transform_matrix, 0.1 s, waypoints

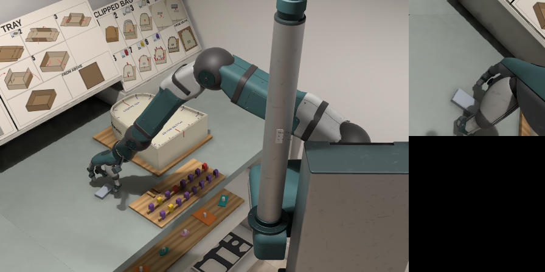R 337 608 838, -6 6 -100, 53 85 2, 46, tips 16 5 122, 15 88 123, 6 44 74. Base. Camera -928 318 1979, 80 0 -60, 0 -100 1
matrix: -0.845 0.532 -0.056 0.337 0.529 0.847 0.062 0.608 0.081 0.023 -0.996 0.838; gripper: 0.046; thumb: 0.016 0.005 0.122; index: 0.015 0.088 0.123; middle: 0.006 0.044 0.074
base: 0.000 0.000 0.000

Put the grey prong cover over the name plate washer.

matrix: -0.844 0.533 -0.054 0.339 0.530 0.845 0.069 0.609 0.082 0.030 -0.996 0.835; gripper: 0.028; thumb: 0.015 0.016 0.110; index: 0.016 0.078 0.111
